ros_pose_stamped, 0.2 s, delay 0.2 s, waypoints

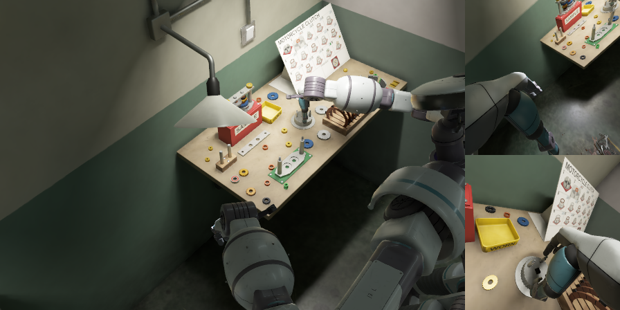R 779 -324 57, 0 -1 -100, 67 -74 1, 54, tips 22 7 153, 22 108 155, 8 54 93. L 443 450 234, -25 4 -97, -95 17 25, 119, tips 22 14 152, 30 -130 154, 6 -130 154. Base. Camera -99 938 1428, 50 -46 -73, -73 -69 -6
right_pose: {position: {x: 0.7786, y: -0.3244, z: 0.0574}, orientation: {x: 0.934, y: 0.358, z: -0.001, w: 0.004}}
right_gripper: {position: 0.0535}
right_thumb: {thumb_x: 0.0218, thumb_y: 0.0075, thumb_z: 0.1533}
right_index: {index_x: 0.0217, index_y: 0.1085, index_z: 0.1546}
right_middle: {middle_x: 0.0084, middle_y: 0.0543, middle_z: 0.0929}
left_pose: {position: {x: 0.4428, y: 0.4497, z: 0.2343}, orientation: {x: 0.636, y: -0.762, z: -0.097, w: 0.081}}
left_gripper: {position: 0.1190}
left_thumb: {thumb_x: 0.0215, thumb_y: 0.0136, thumb_z: 0.1519}
left_index: {index_x: 0.0299, index_y: -0.1297, index_z: 0.1536}
left_middle: {middle_x: 0.0058, middle_y: -0.1302, middle_z: 0.1545}
base: {forward: 0.0000, left: 0.0000, turn_left: 0.000}

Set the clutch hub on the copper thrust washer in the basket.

right_pose: {position: {x: 0.7788, y: -0.3245, z: 0.0538}, orientation: {x: 0.933, y: 0.359, z: 0.003, w: -0.002}}
right_gripper: {position: 0.0480}
right_thumb: {thumb_x: 0.0218, thumb_y: 0.0120, thumb_z: 0.1533}
right_index: {index_x: 0.0217, index_y: 0.1040, index_z: 0.1546}
right_middle: {middle_x: 0.0084, middle_y: 0.0544, middle_z: 0.0934}
left_pose: {position: {x: 0.4427, y: 0.4497, z: 0.2343}, orientation: {x: 0.636, y: -0.761, z: -0.099, w: 0.085}}
base: {forward: -0.0004, left: 0.0000, turn_left: 0.000}
